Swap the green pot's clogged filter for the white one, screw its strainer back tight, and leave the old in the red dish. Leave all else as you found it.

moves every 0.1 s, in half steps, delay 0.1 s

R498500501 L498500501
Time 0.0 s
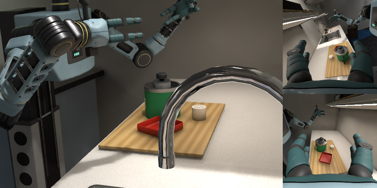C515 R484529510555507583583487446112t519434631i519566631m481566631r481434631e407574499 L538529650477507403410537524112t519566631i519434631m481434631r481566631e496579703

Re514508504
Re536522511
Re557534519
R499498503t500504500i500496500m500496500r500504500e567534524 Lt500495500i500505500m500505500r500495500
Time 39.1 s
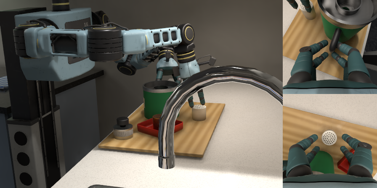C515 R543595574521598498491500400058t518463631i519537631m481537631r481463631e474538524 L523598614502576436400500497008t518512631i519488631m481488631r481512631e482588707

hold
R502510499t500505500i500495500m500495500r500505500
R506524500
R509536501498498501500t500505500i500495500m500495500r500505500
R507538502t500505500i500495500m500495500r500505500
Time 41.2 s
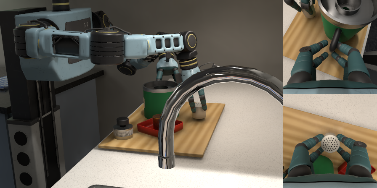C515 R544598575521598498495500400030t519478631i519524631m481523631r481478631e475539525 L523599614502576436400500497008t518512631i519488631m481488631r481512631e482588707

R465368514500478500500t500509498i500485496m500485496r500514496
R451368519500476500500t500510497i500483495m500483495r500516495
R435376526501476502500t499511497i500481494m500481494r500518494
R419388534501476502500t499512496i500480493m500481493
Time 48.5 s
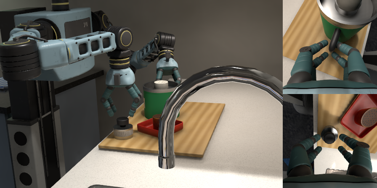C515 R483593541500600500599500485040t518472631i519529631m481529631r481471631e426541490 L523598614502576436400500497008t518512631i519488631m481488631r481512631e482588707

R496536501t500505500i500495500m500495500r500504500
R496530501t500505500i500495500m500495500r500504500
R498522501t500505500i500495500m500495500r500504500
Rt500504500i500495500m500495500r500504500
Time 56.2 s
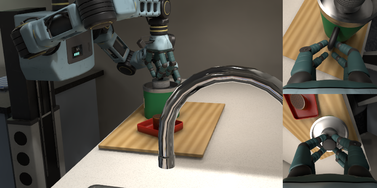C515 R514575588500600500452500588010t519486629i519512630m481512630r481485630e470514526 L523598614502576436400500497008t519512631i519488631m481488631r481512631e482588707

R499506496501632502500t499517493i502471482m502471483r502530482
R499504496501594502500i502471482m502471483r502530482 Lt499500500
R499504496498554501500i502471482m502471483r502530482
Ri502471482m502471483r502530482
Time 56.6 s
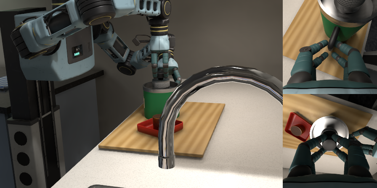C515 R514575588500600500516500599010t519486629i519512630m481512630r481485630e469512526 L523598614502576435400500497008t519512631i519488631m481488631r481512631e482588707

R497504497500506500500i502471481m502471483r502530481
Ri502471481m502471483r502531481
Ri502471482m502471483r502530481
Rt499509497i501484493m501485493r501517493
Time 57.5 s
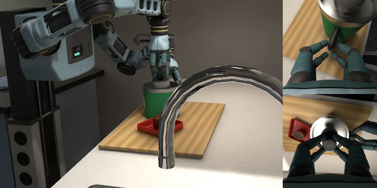C515 R514575588500600500521500598017t519482630i519515630m481516630r481482630e469512526 L523599614502576436400500497008t518512631i519488631m481488631r481512631e482588707

R497500499500428500500t499495501i500511500m500511500r500494501
R497498499500400500500i500505501m500504501r500498501
R497498499500384500500i500501501
R497498499499376498500i500499500m500499500
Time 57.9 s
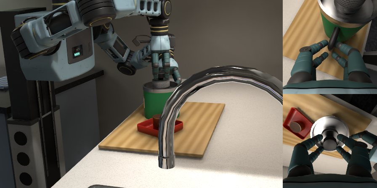C515 R514575588499600500479500598034t518476631i519526631m481526631r481475631e470515526 L523598614502576436400500497008t518512631i519488631m481488631r481512631e482588707

R497500499499372498500m500499500
R497500499499370498500i500499500m500499500e506516498
R497500499500370500500
R497498499500372500500
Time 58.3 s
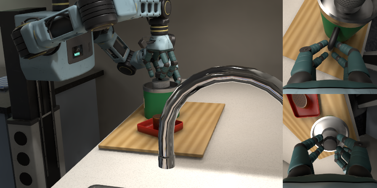C515 R514575588500600500419500558033t518476631i519525631m481525631r481475631e471518525 L523598614502576436400500497008t518512631i519488631m481488631r481512631e482588707

R497498499500372500500
R497500499500372500500
R496500499500370500500
R496500501500370500500
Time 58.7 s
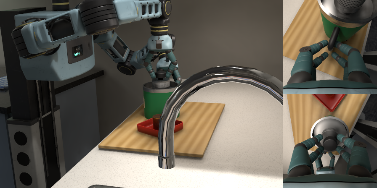C515 R514575588500600500401500488033t518476631i519525631m481525631r481476631e472521524 L523598614502576436400500497008t518512631i519488631m481488631r481512631e482588707

R498500501499370498500
R497500499500372500500
R497500499502372499500e501510497
R497498499502372499500
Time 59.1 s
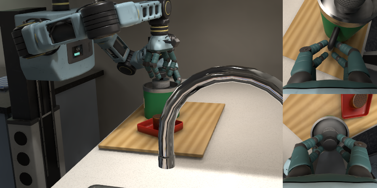C515 R514575588500600500435500424033t518476631i519525631m481525631r481476631e472523524 L523598614502576436400500497008t518512631i519488631m481488631r481512631e482588707

R497498499502370499500
R497500499500370500500
R497500499500392500500
R497500499499432498500
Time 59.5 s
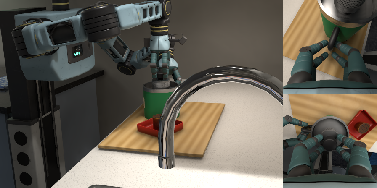C515 R514575588500600500504500400033t518476631i519525631m481525631r481476631e473525524 L523598614502576436400500497008t518512631i519488631m481488631r481512631e482587707

hold
hold
hold
hold
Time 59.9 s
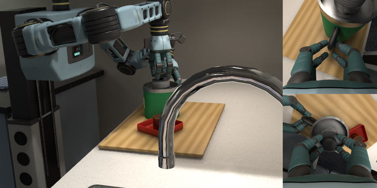C515 R514575588500600500524500403033t518476631i519525631m481525631r481476631e473526524 L523598614502576436400500497008t518512631i519488631m481488631r481512631e482587707

R496498501t500504500i500495500m500495500r500505500
R496496501
Rt500504500i500495500m500495500r500505500
R496498499t500504500i500495500m500495500r500505500
Rt500504500i500495500m500495500r500505500
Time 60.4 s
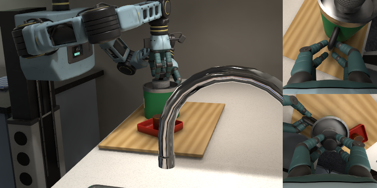C515 R514575588500600500524500403023t518480631i519520631m481520631r481480631e473525524 L523598614502576436400500497008t518512631i519488631m481488631r481512631e482587707

Rt500504500i500495500m500495500r500505500
R496498499501500502500t500499500i500500499m500495500r500505500
R496498499501502502500t500504499i500493498m500493498r500507498
R497502499500512500500t500513495i500479491m500481491r500519491
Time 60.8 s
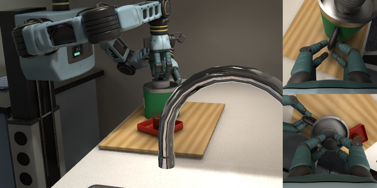C515 R514575588500600500524500403020t518482631i519518631m481516632r481484632e473525524 L523599614502576436400500497008t518512631i519488631m481488631r481512631e482587707

R497502499500528500500t500517493i500474488m500476488r500524488
R497502499500556500500
R497502499500582500500t500514494m500479490r500521489
R497502499500608500500
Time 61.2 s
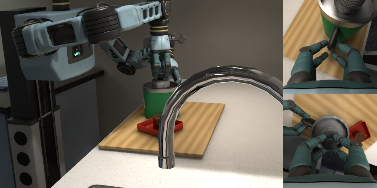C515 R514575588500600500505500400014t519485630i519515630m481513630r481487630e473525524 L523598614502576436400500497008t518512631i519488631m481488631r481512631e482587707

R497502499500626500500t500515494i500475488m500478489r500523488
R497502499500636500500t500517492i500472485m500475486r500526486e496482501
R497502499500638500500t500519491i500469483m500473484r500528483
R497502499500640500500t499520490i500468481m500472483r500530482
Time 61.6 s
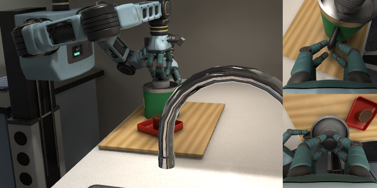C515 R514575588500600500438500421014t519485630i519515630m481512630r481487630e472522524 L523598614502576436400500497008t518512631i519488631m481488631r481512631e482587707

R499502498500640500500
R497502499500640500500m500473484r500529483
R497502497500640500500
R497502497500640500500
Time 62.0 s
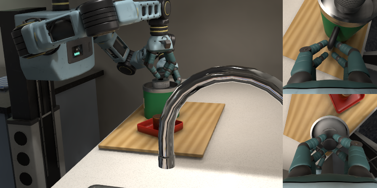C515 R514576588500600500401500490013t519485629i519515630m481512630r481488630e471520524 L523599614502576436400500497008t518512631i519488631m481488631r481512631e482587707

R497502497500640500500
R497502497500640500500e496478506
R497502497500640500500
R495502498500640500500 Lt501499500
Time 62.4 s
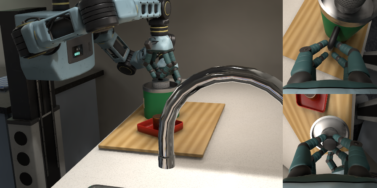C515 R514576588500600500424500565013t519485629i519515630m481512630r481488630e471516525 L523599614502576436400500497008t518512631i519488631m481488631r481512631e482587707

R495502498500640500500
R495502498500640500500
R496502499500632500500
R496502499502596499500
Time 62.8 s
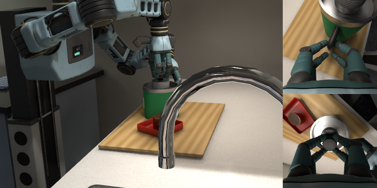C515 R514576588500600500494500600013t519485629i519515630m481512629r481488630e470513526 L523599614502576436400500497008t519512631i519488631m481488631r481512631e482587707

hold
hold
R496500501500504500500
hold
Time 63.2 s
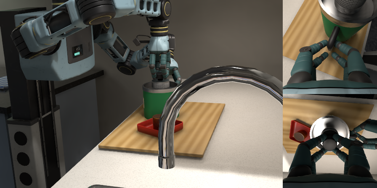C515 R514576588500600500526500597013t519485629i519515630m481512630r481488630e469512526 L523599614502576436400500497007t519512631i519488631m481488631r481512631e482587707

hold
R496498501t499510496i500483493m500486494r500515493
Rt499500500i500499500m500501500r500501500
R496496501t500498500i500502500m500502500r500498500
R496498499500494500500t500497500i500504500m500504500r500497500
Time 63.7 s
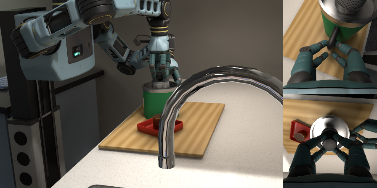C515 R514576588500600500526500597016t519483630i519516631m481513630r481486630e469512526 L523599614502576436400500497007t519512631i519488631m481488631r481512631e482587707

R496498499500472500500t500493500i500507500m500509500r500491500
R496498499500444500500t500492501i500508500m500511501r500490500
R496498499500412500500r500490500
R497500499500388500500t500498501i500502501m500504501r500496501
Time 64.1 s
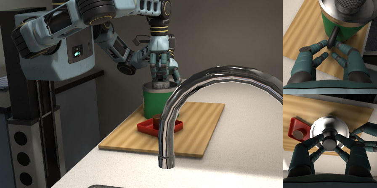C515 R514575588500600500507500600031t519476630i519523631m481522631r481477631e470513526 L523598614502576436400500497008t519512631i519488631m481488631r481512631e482587707

R497500499502376499500
R498500501502370499500r500501500e506518498
R497498499500370500500r500501500
R497498499499368498500
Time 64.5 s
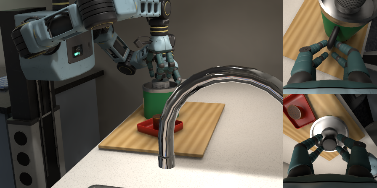C515 R514576588499600501441499581033t519475631i519524632m481525631r481475631e471516525 L523599614502576436400500497008t519512631i519488631m481488631r481512631e482588707

R497498499499368498500i500500499
R497500499500368500500
R497500499500368500500 Lt499500500
R497500499500370500500
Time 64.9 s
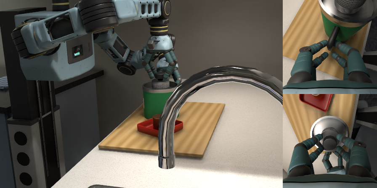C515 R514575588500600500402500518033t519475631i519524631m481525631r481475631e471520525 L523598614502576436400500497008t519512631i519488631m481488631r481512631e482588707

R497500499502370499500
R497500499502370499500
R496498499502368499500
R498500501499368498500
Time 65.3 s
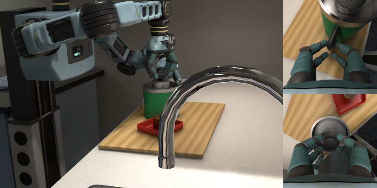C515 R514576588499600500416500446033t519475631i519524631m481525631r481475631e472523524 L523598614502576436400500497008t518512631i519488631m481488631r481512631e482588707

R498498501499368498500e503508501
R498500501500368500500
R497498499502368499500
R497500499502368499500
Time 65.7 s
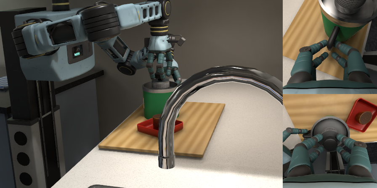C515 R514576588499600500477500403033t519475631i519524631m481525631r481475631e473525524 L523599614502576436400500497008t518512631i519488631m481488631r481512631e482588707

R497500499502370499500
R496500499500370500500
R496498499500368500500
R497498499499374498500
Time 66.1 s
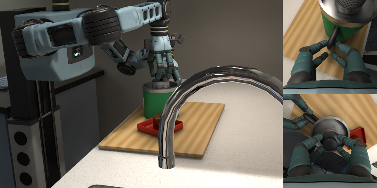C515 R514576588499600500550501413033t519475631i519524631m481525631r481475631e473527524 L523598614502576436400500497008t518512631i519488631m481488631r481512631e482588707

R497500499502410499500
R497500499500452500500
hold
hold
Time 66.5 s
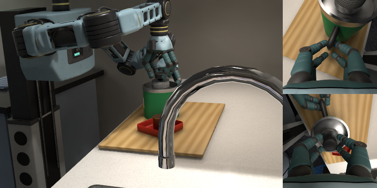C515 R514576588499600500585501447033t519475631i519524631m481525631r481475631e473528524 L523598614502576436400500497008t518512631i519488631m481488631r481512631e482588707

hold
hold
R497498497501500497500t499505500i500496500m500495500r500505500
hold
Rt500505500i500496500m500495500r500505500
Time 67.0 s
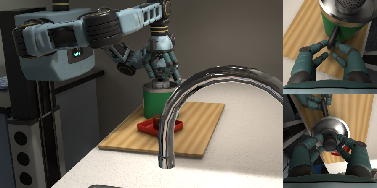C515 R514576588500600500585500447029t519478631i519523631m481523631r481478631e473528523 L523599614502576436400500497008t518512631i519488631m481488631r481512631e482588707

Rt500505500i500496500m500495500r500505500
Rt500505500i500496500m500495500r500505500
Rt500505500i500496500m500495500r500505500
Rt500500499i500496501m500495500r500501500
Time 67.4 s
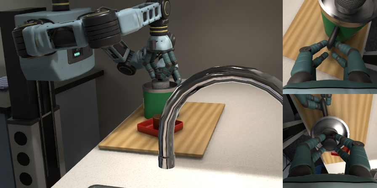C515 R514575588500600500585500447019t519483631i519518631m481517631r481483631e473528523 L523598614502576436400500497008t518512631i519488631m481488631r481512631e482588707

R497500499500502500500t500499500i500496501m500499500
R497504499500512500500t500510497i500489496m500487495r500513495
R497506499500526500500t500519492i500478488m500475487r500527487
R496506499500554500500t500525488i500469481m500467480r500535480
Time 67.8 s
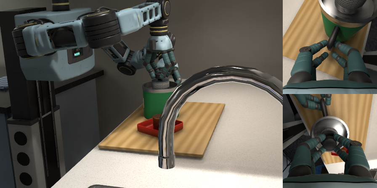C515 R514576588500600500583500445014t519484631i519515631m481515631r481484631e473528523 L523599614502576436400500497008t518512631i519488631m481488631r481512631e482588707

R497504499500582500500r500533481e497490499
R497504499500610500500t499521489
R497504497500628500500
R499504496500636500500
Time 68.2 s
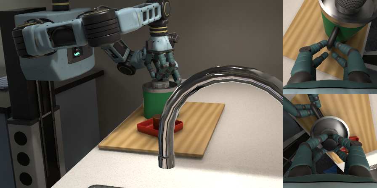C515 R514576588500600500549500413010t520487630i519514630m481513630r481486630e473527524 L523598614502576436400500497008t518512631i519488631m481488631r481512631e482588707

R499504496500640500500
R498504494500642500500 Li500501500
R498504494502642499500
R498504494502642499500e496484499
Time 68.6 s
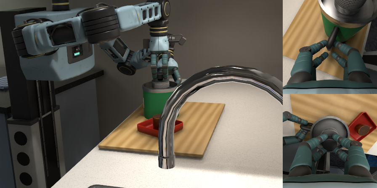C515 R514576588500600500472500404010t520487630i519514630m481513630r481486630e472525524 L523598614502576435400500497008t518512631i519487631m481488631r481512631e482588707

R498504494500640500500
R498504494500642500500
R496504495500642500500
R496504495500642500500
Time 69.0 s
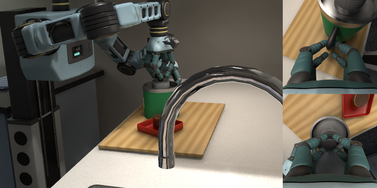C515 R514576588500600501411501454010t520488629i519514630m481513630r481486630e472522524 L523599614502576435400500497008t518512631i519488631m481488631r481512631e482588707

R496504495500640500500
R496504495501640502500 Li500501499
R498504494501642502500
R498504494501642502500e495478504
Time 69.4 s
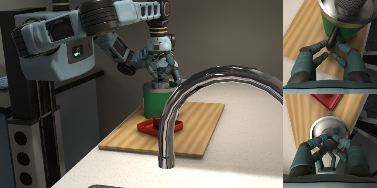C515 R514576588500600501405500532010t520488629i519514630m481514630r481486630e471520524 L523599614502576435400500497007t518512631i519488631m481488631r481512631e482588707

R498504494500634500500
R498504494500596500500 Li500502499
R498504494500554500500
Li500504499
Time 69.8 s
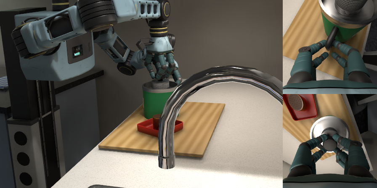C515 R514576588501600501445500584009t519488629i519513630m481514630r481488630e470517525 L523598614502576435400500497010t518512631i519485631m481488631r481512631e482588707

Rr500529483 Li500506498
Li500507498
Li500508498
R498504494 Li500509497
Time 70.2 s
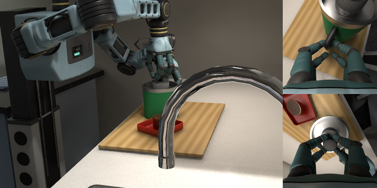C515 R514576588500600501448499586009t519488629i519514630m481514630r481488630e470517525 L523598614502576435400500497011t518512631i519484632m481488631r481512631e482588707

Li500510497
Rt499515493i500476487m500473486r500524487 Lt500505500i500505497m500495500r500505500
R500502494t500506498i500490496m500489496r500509496 Lt500517500i500491498m500483500r500517500
R502498493t500499500i500501500m500501500r500499500 L497498499t500525500i500478498m500475500r500525500
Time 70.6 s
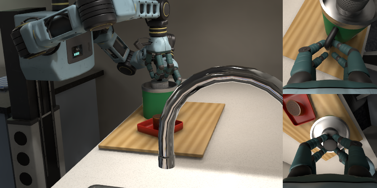C515 R513576589500600501449499586010t519488629i519514630m481515630r481488630e470517525 L523598614502576435400500497014t518515631i519484632m481486631r481515631e482588707

Rt500497500i500502500m500502500r500497500 Li500477498m500479500
R500498494t499495500i500503500m500504500r500495500 Li500480498
R496484495t499482501i500515500m500515500r500481500 Li500492500
R494466494t499471502i500529500m500529499r500470501 L496496499i500500501
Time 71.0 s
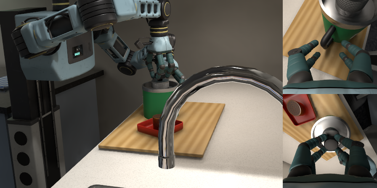C515 R514576588500600501450500587020t519484629i519520631m481520631r481484630e470516525 L523598614502576436400500497061t518537631i519460630m481463631r481536631e482588707

R488444489499502498500t500477502i500530499m500530498r500476501 L496490508
R478432480502500493500t500487500i500514500m500515499r500486500 L496478518
R458438457504500486500i500502500m500502500 L496464533
R437452435506500479500 L497452546
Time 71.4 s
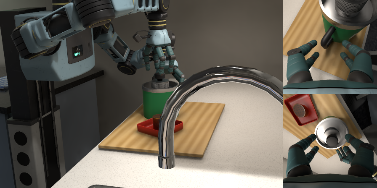C515 R512567586503600501451500587072t519458631i519546631m481547630r481458631e466512521 L523596616502576436400500497060t518538631i519461631m481462631r481538631e482586709

R421468417508500474500 L499446559
R412478410507500472500 L502442569502500499500
R415484413508500474500i500499500 L506446572e488474534
R422486421507500477500m500499500 L506454568
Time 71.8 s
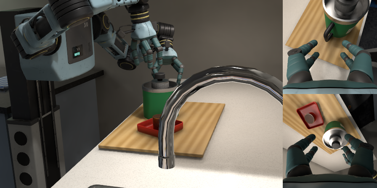C515 R500562573518598505451504587070t519457631i519544631m481544631r481457631e447513503 L523587626502576436400500496060t518538631i519462631m481462631r481538631e481581715

R438490437504500482500 L505466553
R455492454504500486500 L505476539
R472496474 L502486525
hold
